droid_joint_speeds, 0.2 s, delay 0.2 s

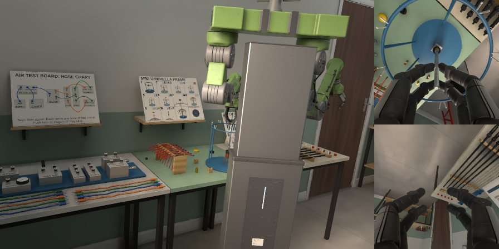R joints 43 -6 63 86 116 154 13, 429 -519 438, 35 -31 -88, 53 84 -9, 39, tips 18 -28 147, 18 27 146, -18 27 146, -18 -27 146. L joints -19 -11 85 32 131 133 -143, 499 49 285, 0 0 -100, -40 -92 0, 3, tips 19 9 146, 18 -10 146, -18 -4 145, -18 5 145. Torso joints 802. Base. Camera -1236 337 639, 98 -1 -22, 0 -100 7

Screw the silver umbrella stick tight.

[0.00, 0.00, 0.00, 0.00, 0.00, 0.00, 0.00, 0.69, 0.000, 0.000, 0.000, 0.000, 0.000, 0.000, 0.000, 0.000, 0.000, 0.000, 0.000, 0.000, 0.00, 0.03, -0.01, -0.03, 0.00, 0.00, -0.04, 1.00, 0.000, 0.000, 0.000, 0.000, 0.000, 0.000, 0.000, 0.000, 0.000, 0.000, 0.000, 0.000, 0.000, 0.000, 0.000, 0.00]
